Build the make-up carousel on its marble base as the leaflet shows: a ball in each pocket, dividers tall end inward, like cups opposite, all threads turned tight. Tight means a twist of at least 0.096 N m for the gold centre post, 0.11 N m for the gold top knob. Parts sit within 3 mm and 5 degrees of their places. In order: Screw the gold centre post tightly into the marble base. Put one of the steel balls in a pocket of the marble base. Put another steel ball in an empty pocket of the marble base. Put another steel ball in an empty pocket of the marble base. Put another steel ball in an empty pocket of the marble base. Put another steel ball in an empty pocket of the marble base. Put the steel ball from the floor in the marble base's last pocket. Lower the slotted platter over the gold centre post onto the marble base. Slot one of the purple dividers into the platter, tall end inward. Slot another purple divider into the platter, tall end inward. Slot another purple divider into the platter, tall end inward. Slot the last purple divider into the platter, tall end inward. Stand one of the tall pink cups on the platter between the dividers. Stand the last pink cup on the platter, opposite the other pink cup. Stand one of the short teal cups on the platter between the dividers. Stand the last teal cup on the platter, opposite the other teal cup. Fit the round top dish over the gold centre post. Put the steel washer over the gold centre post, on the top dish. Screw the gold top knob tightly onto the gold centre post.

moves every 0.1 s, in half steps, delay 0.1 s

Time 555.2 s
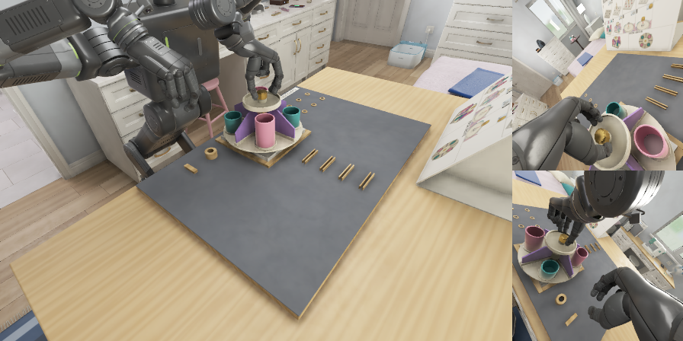C541 R458569383500600500596500473015t515532624i524562625m507562626r490541566l479539559e358543358 L503577412500600500415500448040t519482625i523428625m507428626r490460566l479461559e510516461

L496502494500500500500t498495500
L498500495
hold
hold
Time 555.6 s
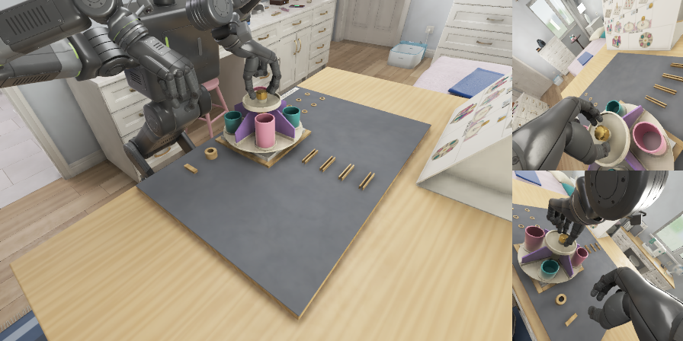C541 R458569383500600500596500473015t515532624i524562625m507562626r490541566l479539559e358543358 L502577412500600500415500448038t516481625i523428625m507428626r490460566l479461559e509516460

hold
L500502496500502500500t499496500i500502500m500504500e534484544
L500502496500506500500t499494500i500505500m500506500e531476546
L500500496500510500500e528472547
L497498496501512498500t500494500i500505500m500506500e529472550
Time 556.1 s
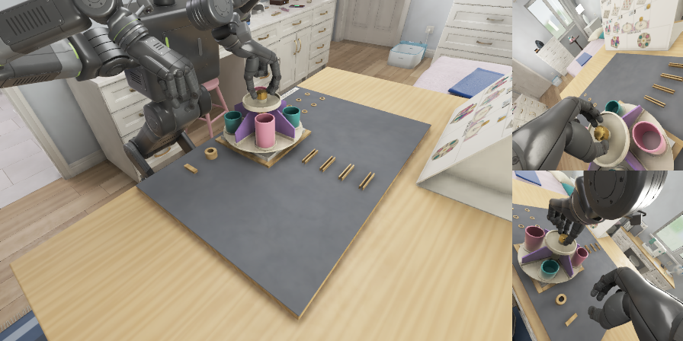C541 R458569383500600500596500473015t515532624i524562625m507562626r490541566l479539559e358543358 L502577411500600500414500450029t515476625i523431625m507432626r490460566l479461559e509515461

L499500497501512498500t500499499i500505500m500506499e529474550
L499500497500516500500i500505500m500506499e528470552
L500500496500524500500i500505500m500501499e530466557
L500500496500534500500i500505500
